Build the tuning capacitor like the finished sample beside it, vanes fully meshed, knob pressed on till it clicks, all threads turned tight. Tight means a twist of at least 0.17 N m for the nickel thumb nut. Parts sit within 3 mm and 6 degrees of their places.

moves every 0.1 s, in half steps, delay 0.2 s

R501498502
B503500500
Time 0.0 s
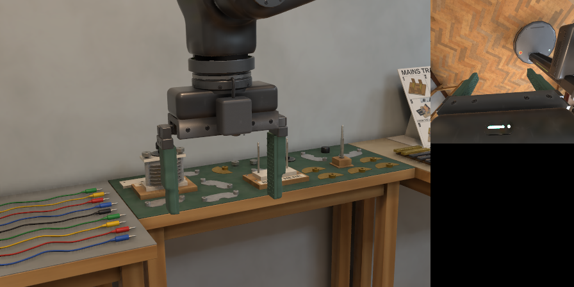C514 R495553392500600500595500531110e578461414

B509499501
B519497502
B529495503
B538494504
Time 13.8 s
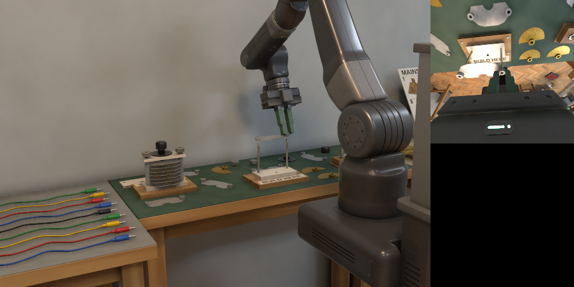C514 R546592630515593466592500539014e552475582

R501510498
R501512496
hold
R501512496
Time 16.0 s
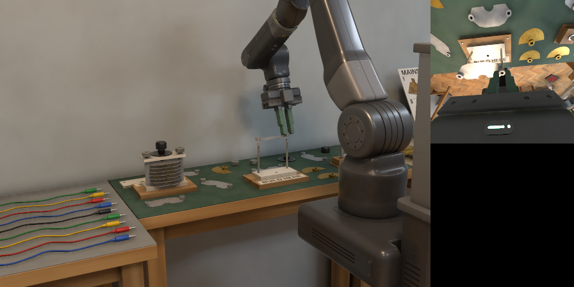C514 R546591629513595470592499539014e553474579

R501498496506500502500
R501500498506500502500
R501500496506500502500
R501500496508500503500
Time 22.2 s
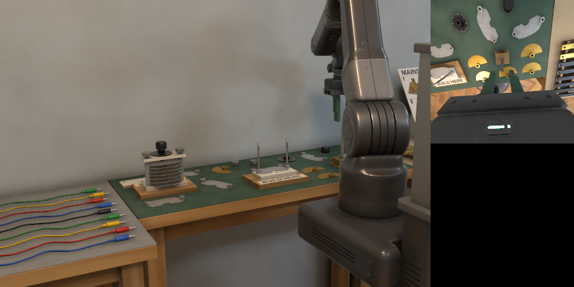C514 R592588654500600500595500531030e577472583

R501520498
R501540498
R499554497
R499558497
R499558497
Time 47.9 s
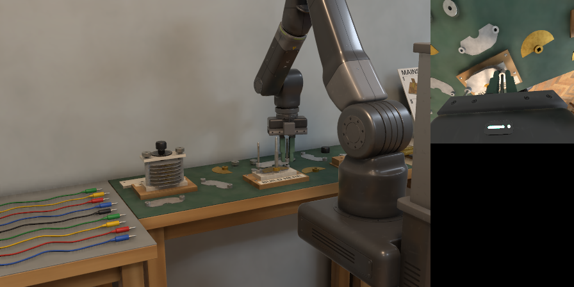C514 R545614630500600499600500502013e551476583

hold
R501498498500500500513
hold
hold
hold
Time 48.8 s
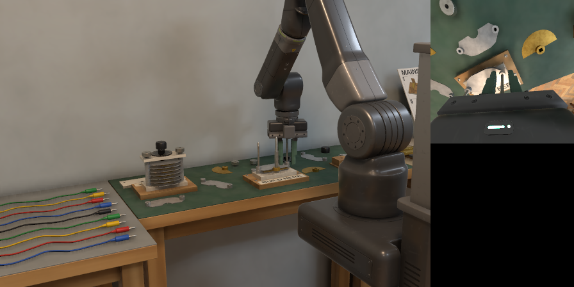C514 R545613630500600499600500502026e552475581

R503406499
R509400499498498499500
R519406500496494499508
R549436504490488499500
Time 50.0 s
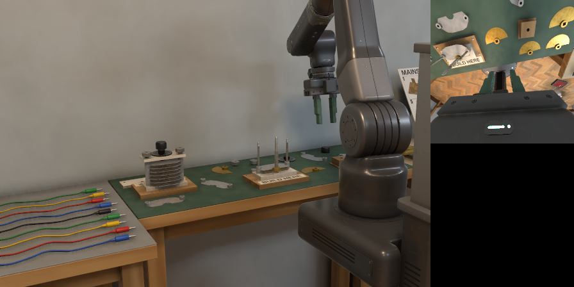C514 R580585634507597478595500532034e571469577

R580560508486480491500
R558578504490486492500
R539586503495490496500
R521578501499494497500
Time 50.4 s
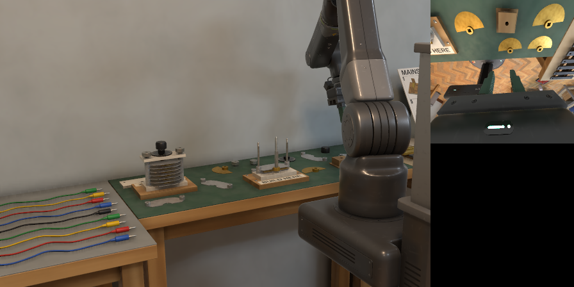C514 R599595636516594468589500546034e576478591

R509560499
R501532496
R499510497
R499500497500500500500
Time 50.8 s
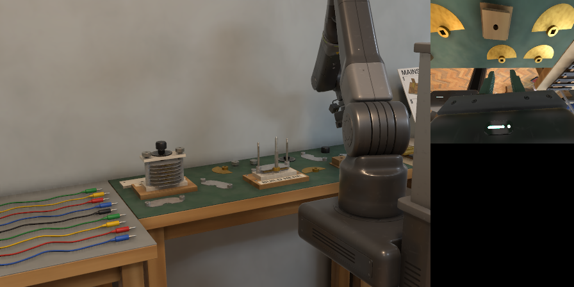C514 R603611637518593467587500549034e577484600

R499498497
hold
hold
hold
R497498497
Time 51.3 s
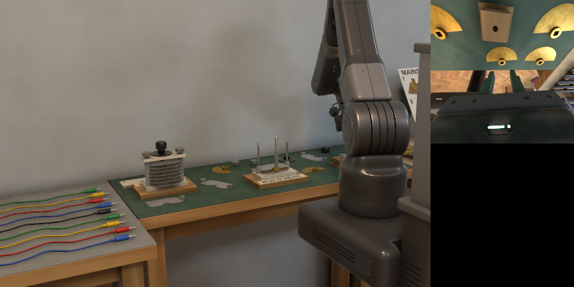C514 R603611636518593467587500549034e577485600

hold
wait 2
R502514494
R503532491500502500500
R503540491
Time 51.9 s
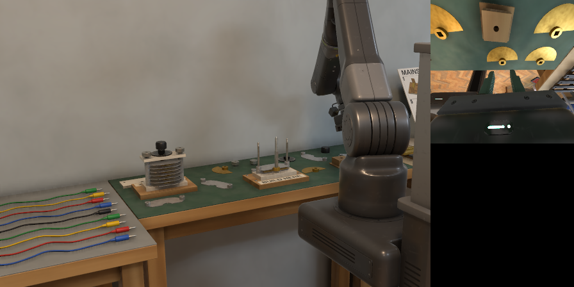C514 R603612636518593467587500549034e577485601

R503538492
R503532492
R501522496
R501512498
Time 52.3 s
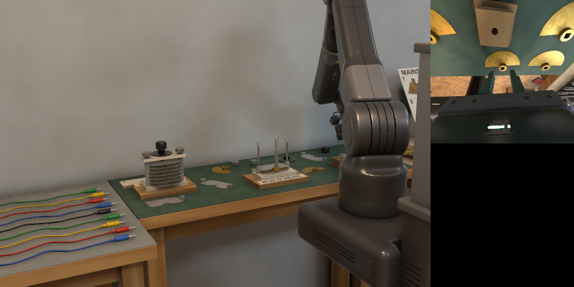C514 R603620635518593467588500548034e577489605

hold
hold
R499498497500500500466
R499498497
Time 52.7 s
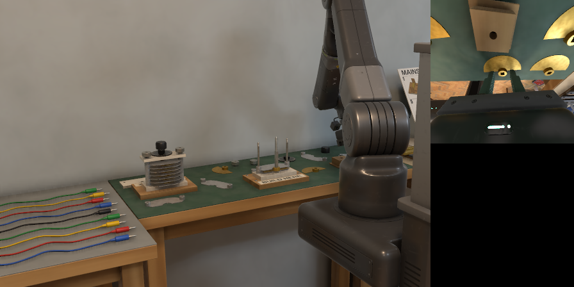C514 R604622635518593467588500548034e578490606

hold
hold
hold
hold
hold
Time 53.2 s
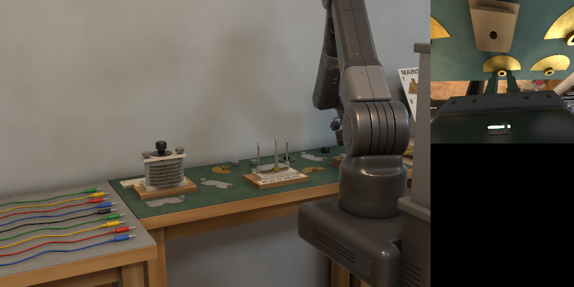C514 R604622635518593467588500548018e577490606

hold
R499472497
R499444497
R497418497
R493406496
R483400494500502500500
R469404492
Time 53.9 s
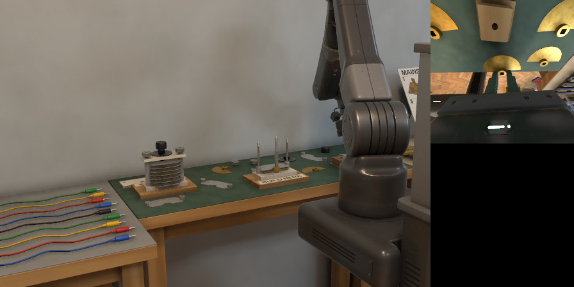C514 R603610635518593467588500548018e577482597

R448416487
R430430483500502500500
R417448479500504500500
R406466477
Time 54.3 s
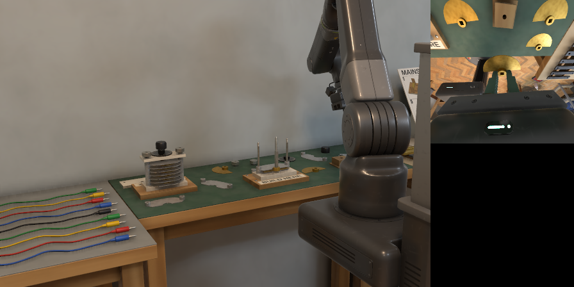C514 R595591633518593467588500547018e573473584

R403482476498504499500
R401494475
R401500475499504502500
R399500475
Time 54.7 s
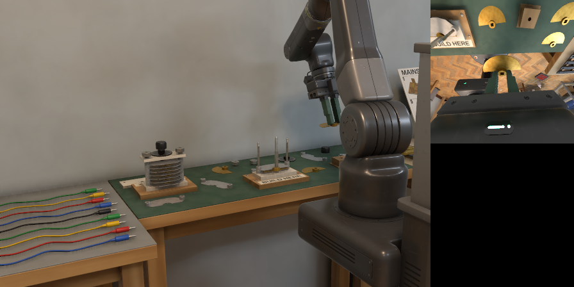C514 R575584628518593466589499545018e565470577

R399498475502504501500
R400498477500504500500
R406500477499504502500
R416502480
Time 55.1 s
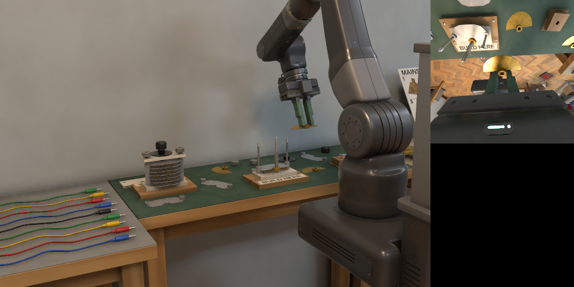C514 R553584623517593466590499543018e556470574

R440510484
R463520490500502500500
R485516495
hold
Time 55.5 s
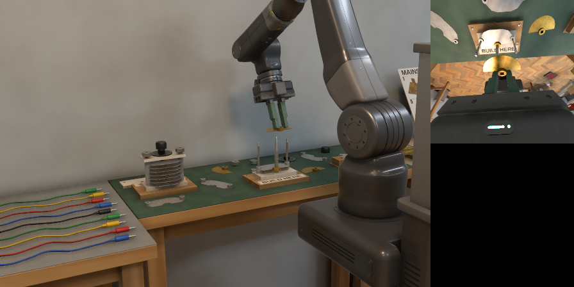C514 R538586620516593466591500542018e550471574

hold
hold
hold
hold
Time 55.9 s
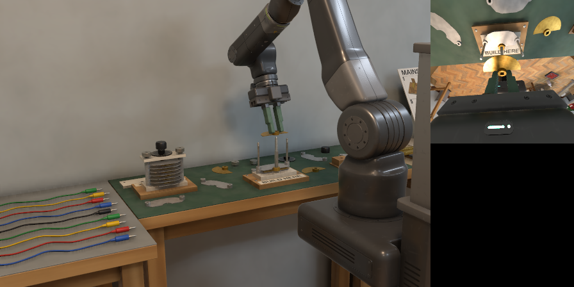C514 R536587620516593466591500541018e550472574

R503500499
R504500499
hold
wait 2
R501504498
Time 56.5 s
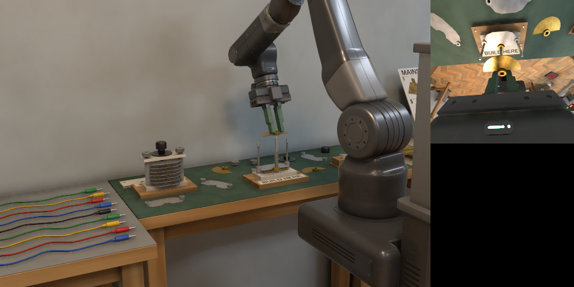C514 R537588620516593466591500541018e550472574

R501510498
R501514498
R501514498
R503510499
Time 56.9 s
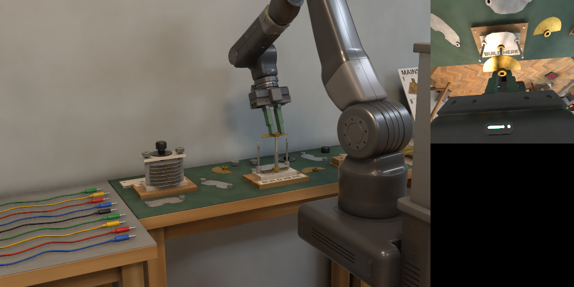C514 R537590620516593466591500541018e549473575

hold
hold
hold
R501518498
R501538498
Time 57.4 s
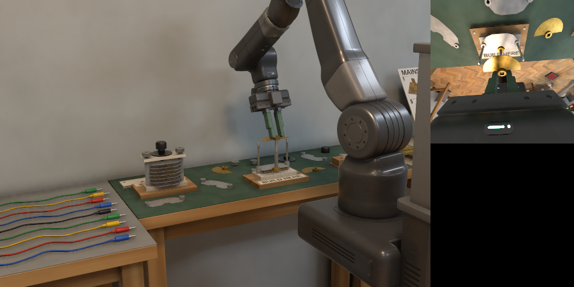C514 R537591620516593466591500541018e549473576

R501542496
R501534498
R501530498
R501532498
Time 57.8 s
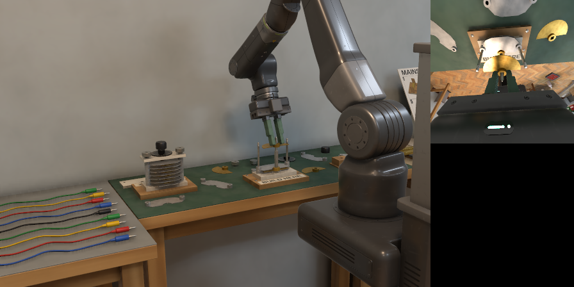C514 R537599620516593466591500541018e546476580

R501540498
R503548499
R503544499
R501530498
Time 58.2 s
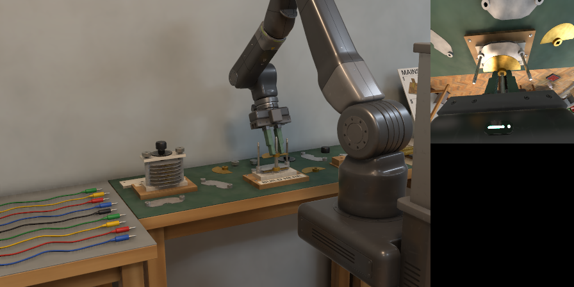C514 R537606620516593466591500541018e543480585

R501512498
hold
hold
hold
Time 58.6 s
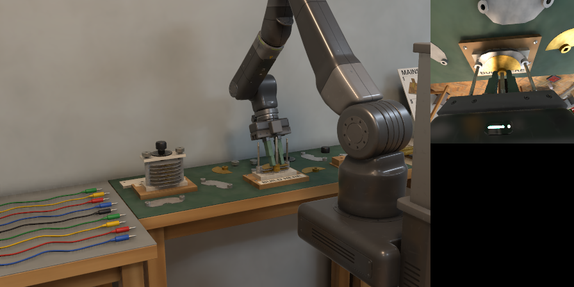C514 R537612620516593466591500541018e541483587

R501500498500500500513
hold
hold
hold
hold
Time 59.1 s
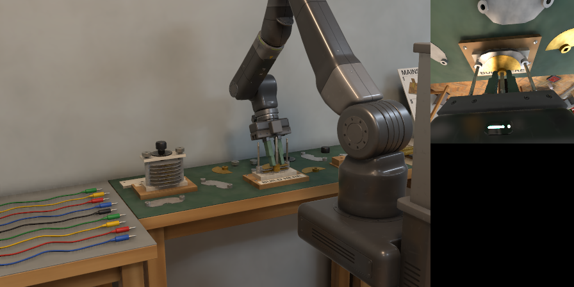C514 R537612620516593466591500541018e541483587

hold
R503484499
R503458499
R501430498
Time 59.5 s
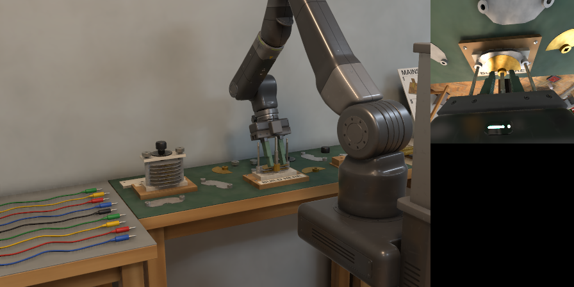C514 R537611620516593466591500541031e542482587

R501408498
R495402496502506501500
R485406493504516501500
R472432489508532503497
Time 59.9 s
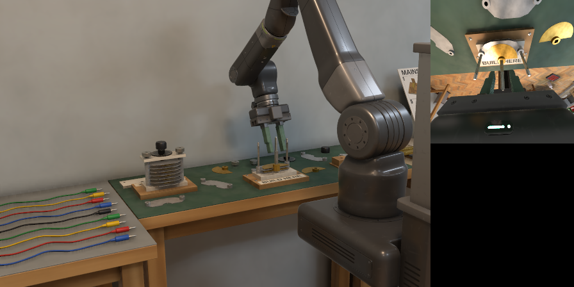C514 R536594620515593466592500539031e548474577

R458468486511546504500
R451494484514556503500
R449500483516558503500
R449500483516558501500
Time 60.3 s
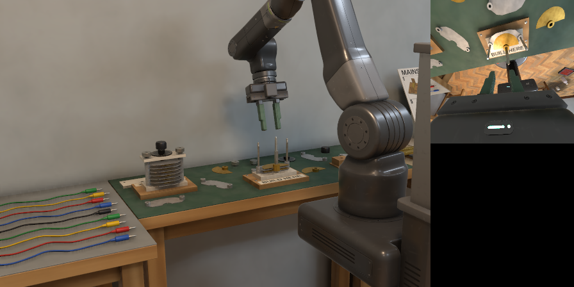C514 R528585617504596471600499509031e551469568

R449498483515560499500
R451500484516560497500
R453500484515560494500
R455506483515558494500
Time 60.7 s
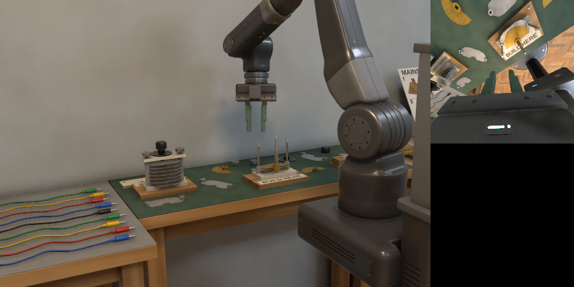C514 R518585614495598481596499471028e551466561

R453514482513558492500
R457532484511558491500
R459558484511556491500
R468582487509546492500
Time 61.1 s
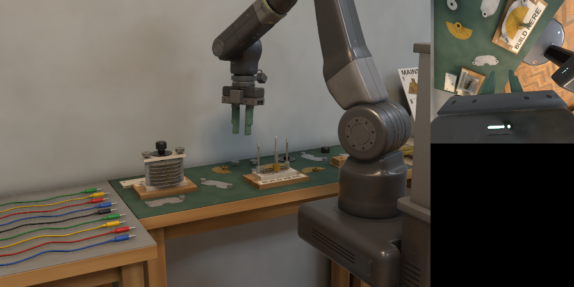C514 R508587611495600494575499434028e547466557

R478594491504530493500
R489590494503518497500
R497576497
R501548498
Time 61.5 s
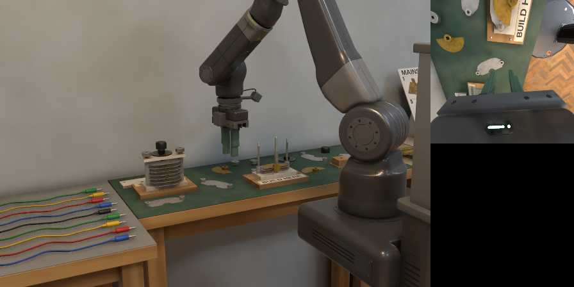C514 R502605609501600499553499415028e533474564

R503520499500500500500
hold
hold
hold
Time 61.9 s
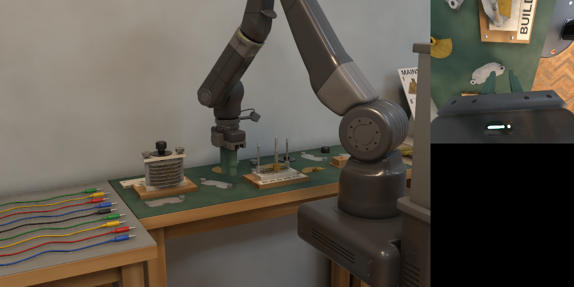C514 R501614608501600500551500414028e529477567

hold
R504522499
R504542501
R502546501
R502532501
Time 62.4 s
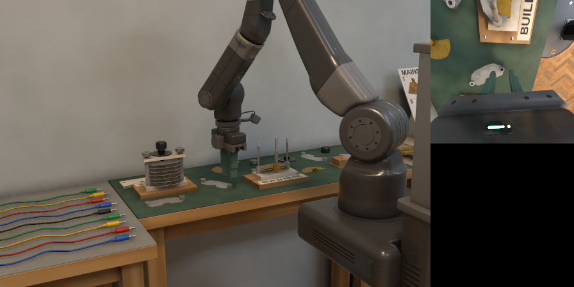C514 R502619609501600500551500414028e526480569

R503516499
R503504499
hold
R503498499500500500472
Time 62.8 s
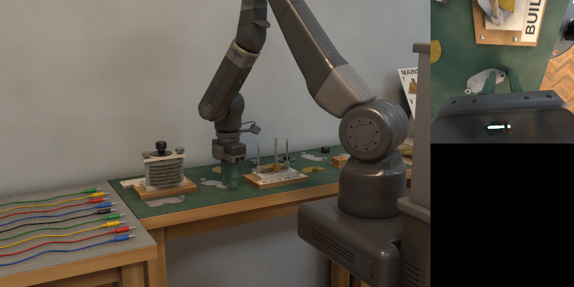C514 R502623609501600500551500414028e523483571

hold
hold
hold
hold
hold
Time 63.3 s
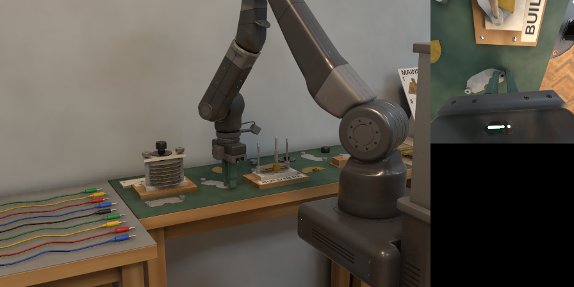C514 R502623609501600500551500414013e523483571

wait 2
R503472499
R503442499
R504414499499498502500
R508400503499496502500
R518394508500488500500
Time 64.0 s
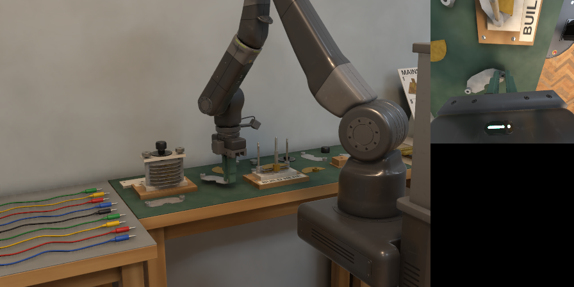C514 R502615609500600500551500414013e530477566

R533400515500478500500
R553414524500464500500
R571432534501454498500
R583456540501444498500
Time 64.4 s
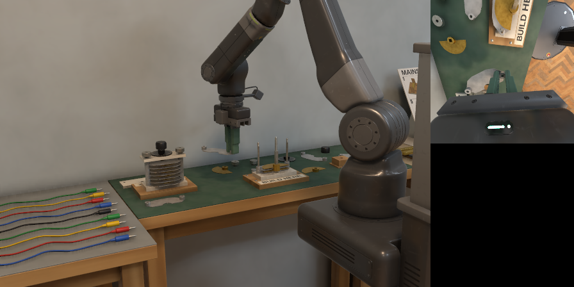C514 R508592612500600500565500424013e545467558

R589476542500440500500
R591490543500438500500
R589498544501438498500
R587500544501440498500
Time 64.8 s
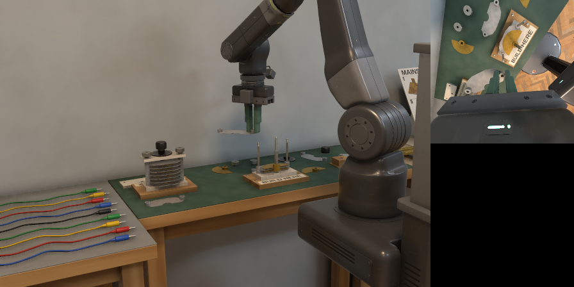C514 R524585620499600500588500452013e555464559

R580502539501444498500
R562510529502458501500
R539520517502472501500
R518530508501486498500
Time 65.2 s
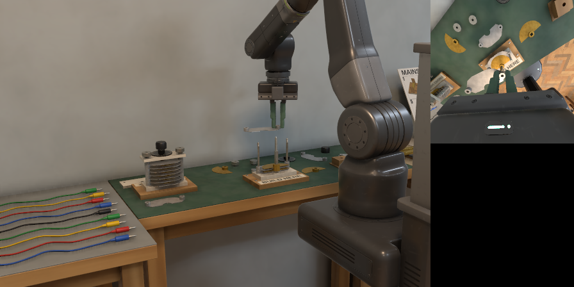C514 R542586629500600500600500493013e560465563

R506532502
R501520498
hold
hold
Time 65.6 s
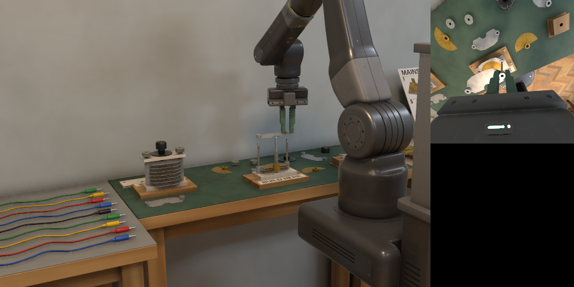C514 R545592631501600500600499502013e559467568

hold
R498502499
R498506499
R501508498
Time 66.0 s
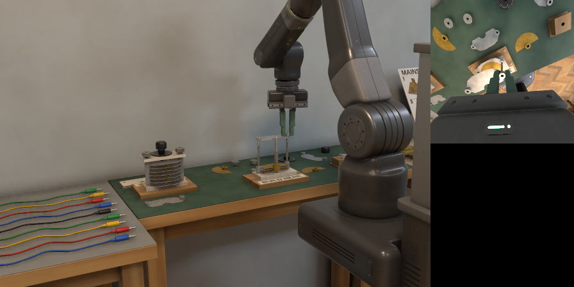C514 R545592631501600500600499501013e558467568

R503510499
R501510498
R501510498
R501506498
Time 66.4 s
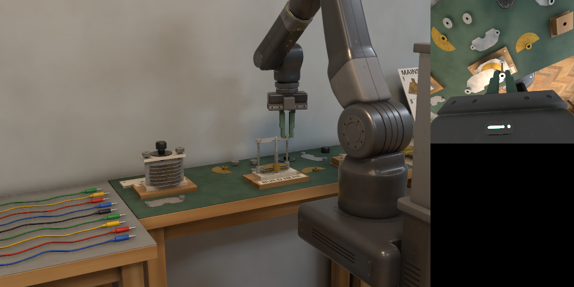C514 R545594631500600500600500501013e558468569

hold
hold
R501522498
R501546498
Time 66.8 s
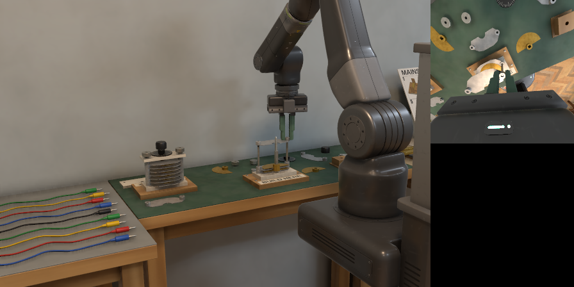C514 R545595631501600500600499501013e557468570

R500562500
R500562500
R501550498
R503532499
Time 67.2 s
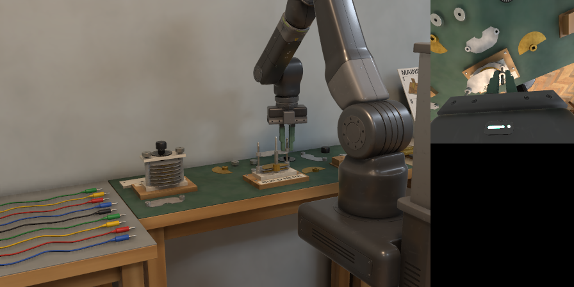C514 R545607631501600500600499501013e553473578

R503514499
R501504498
hold
hold
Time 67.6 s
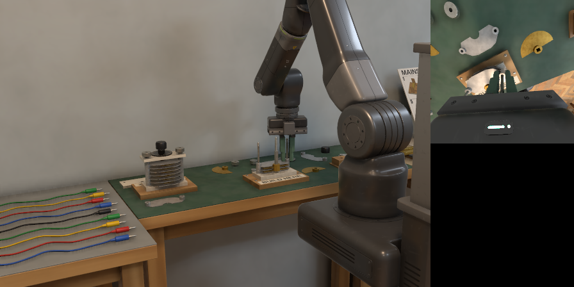C514 R545612631501600500600499501013e552475581

R501500498499500502513
hold
hold
hold
hold
